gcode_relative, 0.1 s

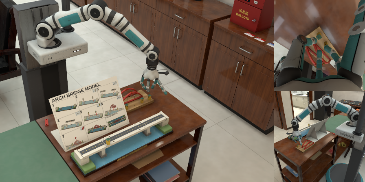R 550 437 113, -1 -1 -100, 0 -100 1, 32, tips 0 -24 147, 113 -37 129, 14 19 147, -14 19 146, -113 -36 129. Base. Camera 1838 -692 1310, -64 51 -58, 59 80 5

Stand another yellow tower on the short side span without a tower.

G91 G1 X-0.3 Y0.3 Z-5.5 A0.0 B0.0 C0.0 S31.6
